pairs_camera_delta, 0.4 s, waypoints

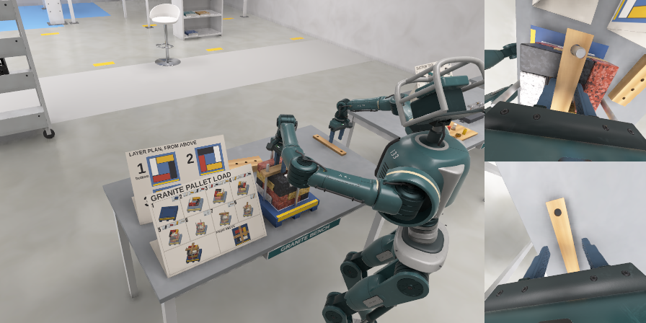R 525 -126 1976, -6 82 57, -83 27 -48, 62. L 157 23 1462, -5 83 56, -54 -49 68, 35. Base. Camera 1034, 5 -83 -56

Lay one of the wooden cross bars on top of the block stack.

R: position x=+0 y=+0 z=+0 | L: position x=+0 y=+2 z=+1 rotation rx=+0.0 ry=+0.0 rz=+0.1 grip=+23 | base forward=+0 left=+0 turn_left=+0.0
